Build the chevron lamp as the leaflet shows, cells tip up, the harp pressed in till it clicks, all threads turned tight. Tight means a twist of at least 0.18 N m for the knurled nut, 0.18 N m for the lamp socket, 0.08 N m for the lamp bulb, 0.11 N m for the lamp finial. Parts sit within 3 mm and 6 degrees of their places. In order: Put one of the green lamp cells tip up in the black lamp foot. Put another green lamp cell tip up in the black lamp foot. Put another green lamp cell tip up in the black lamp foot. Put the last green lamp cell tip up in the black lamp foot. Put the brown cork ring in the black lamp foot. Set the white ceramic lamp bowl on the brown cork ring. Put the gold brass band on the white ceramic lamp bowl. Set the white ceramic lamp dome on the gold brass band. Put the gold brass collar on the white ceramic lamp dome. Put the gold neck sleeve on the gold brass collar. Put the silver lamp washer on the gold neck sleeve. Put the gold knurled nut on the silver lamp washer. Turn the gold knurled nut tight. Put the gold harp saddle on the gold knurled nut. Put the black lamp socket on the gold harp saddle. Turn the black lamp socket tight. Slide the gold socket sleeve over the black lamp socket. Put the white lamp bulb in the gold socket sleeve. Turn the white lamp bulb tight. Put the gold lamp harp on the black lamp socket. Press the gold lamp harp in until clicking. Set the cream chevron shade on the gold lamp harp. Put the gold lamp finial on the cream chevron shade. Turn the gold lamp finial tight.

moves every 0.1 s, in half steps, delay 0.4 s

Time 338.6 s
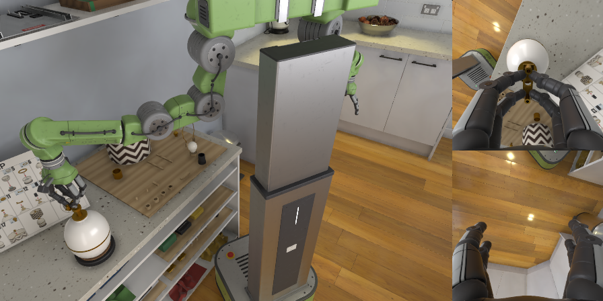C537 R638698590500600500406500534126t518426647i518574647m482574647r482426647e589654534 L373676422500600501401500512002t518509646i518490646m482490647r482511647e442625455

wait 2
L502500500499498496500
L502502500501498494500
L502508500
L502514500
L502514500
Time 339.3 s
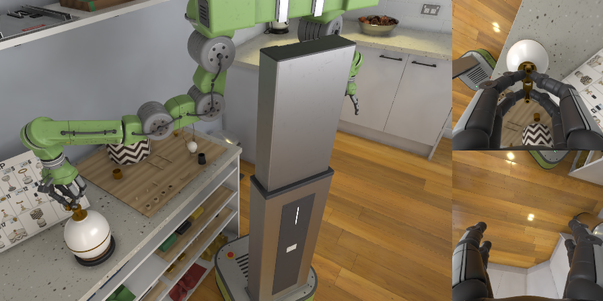C537 R638698590500600500406500534126t518426647i518574647m482574647r482426647e589654534 L373676422500600500401500512002t518509646i518490646m482490647r482511647e441625455

L502512500
hold
hold
hold
L502504500
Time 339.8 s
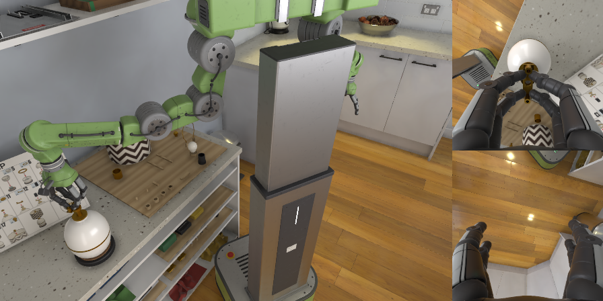C537 R638698590500600500406500534126t518426647i518574647m482574647r482426647e589654534 L373679421502600501401502511002t518509646i518490646m482490647r482511647e441626454

L502508500i500509496
L502506500t500498498i500505497m500506497r500493496
Lt500505500i500498499m500498499r500501499
Lt500509501i500493501m500493500r500507500
Lt500509501i500491501m500492500r500507500
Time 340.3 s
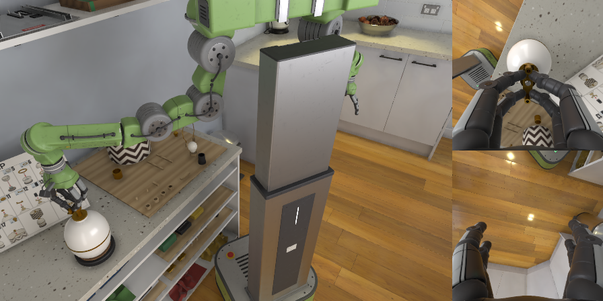C537 R638698590500600500406500534126t518426647i518574647m482574647r482426647e589654534 L374681421502600501401502512002t518508646i518490646m482490647r482511647e441627454

Li500493501m500493501
Li500497500m500497500
hold
hold
hold
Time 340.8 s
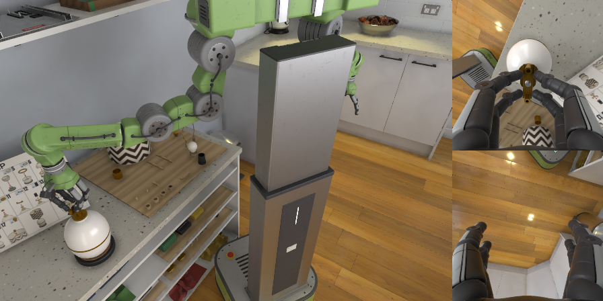C537 R638698590500600500406500534126t518426647i518574647m482574647r482426647e589654534 L374681421502600501401502512019t518518646i518483647m482483646r482517646e441627454

L501478506500500502500
L499460518501498504500
L498460545499498508500
L498476565500498512500
Re500502500 L496488570502498512500e528514534
L496494566502498512500t500503500i500497500m500496500r500504500
L494500578502498512500t500508500i500492500m500492500r500508500
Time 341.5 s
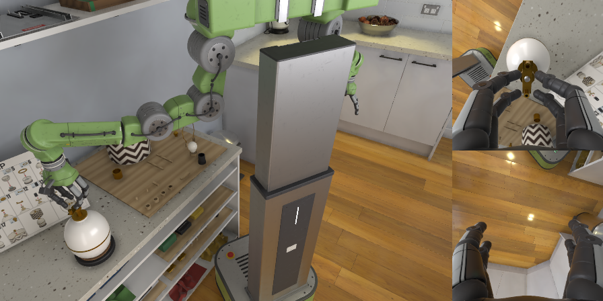C537 R638698589500600500406500534126t518426647i518574647m482574647r482426647e589654534 L373676424500600501401500511020t518518646i518482646m482482646r482518646e443626457

L494506601502496514500
L493510619502494514500
L493512629504494513500
L493514631504494511500
L493514629504494509500
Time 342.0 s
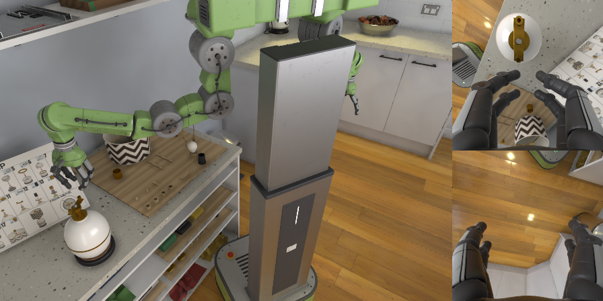C537 R638698590500600500406500534126t518426647i518574647m482574647r482426647e589655534 L371674444489599501401488509030t518524646i518477646m482477646r482523646e450632467

L493516619503492508500
L497516606
L501512583503494504500
L507510564
L515514560502496502500
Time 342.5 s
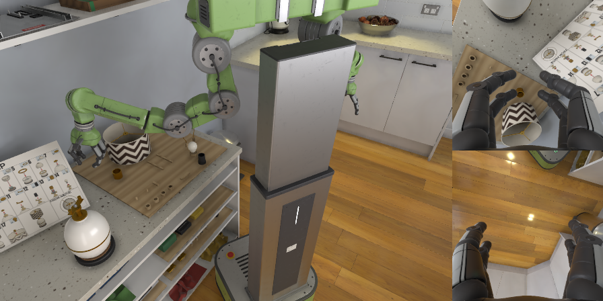C537 R638698590500600500406500534126t518426647i518574647m482574647r482426647e589655534 L369677478478598502402478503036t518526646i518474646m482474646r482526646e456640478

L520516567504494501500
L523518563504494501500
L522514557502496502500
L529520562502494500500
L536522575502492500500
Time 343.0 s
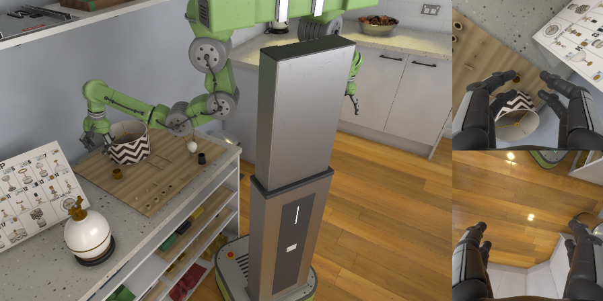C537 R638698590500600500406500534126t518426647i518574647m482574647r482426647e589655534 L370681499476597502403476497036t518526646i518474646m482474646r482526646e458642483

L541526580502492500500
L543526580504494499500
L538522564504494499500
L534518551
L542522555502494500500
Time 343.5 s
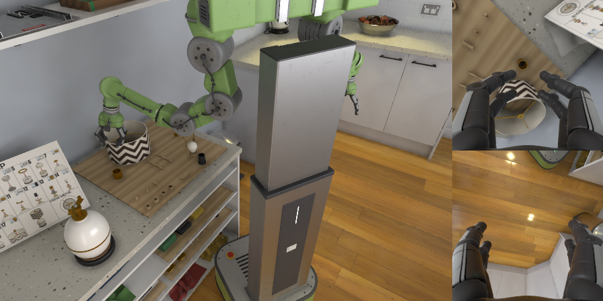C537 R638698590500600500406500534126t518426647i518574647m482574647r482426647e589655534 L378687517475597501404475491036t518526646i518474646m482474646r482526646e462645488

L553526570504492497500
L556528573503492495500
L553528568501494496500
L546524555501496496500
L540518544503496495500
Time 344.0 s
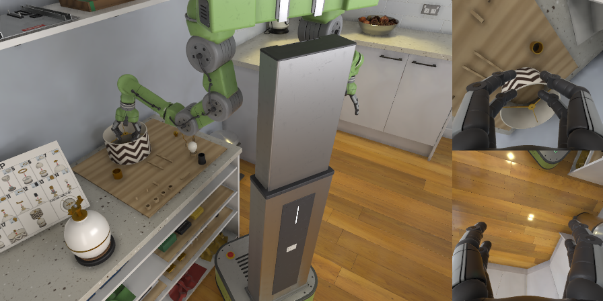C537 R638698590500600500406500534126t518426647i518574647m482574647r482426647e589655534 L389693535475597501404476485036t518526646i518474646m482474646r482526646e466648491

L548518538503496491500
L557520536501496492500
L558518530501496492500
L558518518501496492500
L574520503500498490500
